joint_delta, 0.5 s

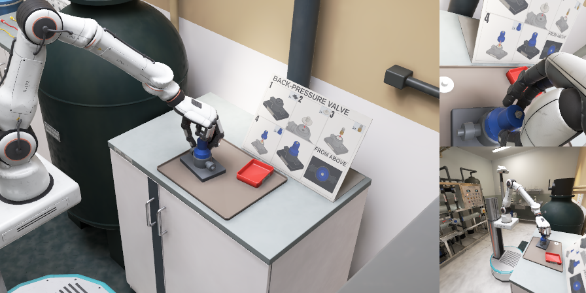R joints 17 16 118 -64 26 73, 603 -227 971, 1 -2 -100, 68 -73 2, 36, tips 18 37 176, 34 96 177, 8 94 179, -14 61 80, -31 59 72. Torso joints 565. Camera -478 -1286 2055, 60 54 -59, 68 -73 2

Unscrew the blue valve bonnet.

R446542438472715650508t502496501i499503501m501505499r500495512l502497512
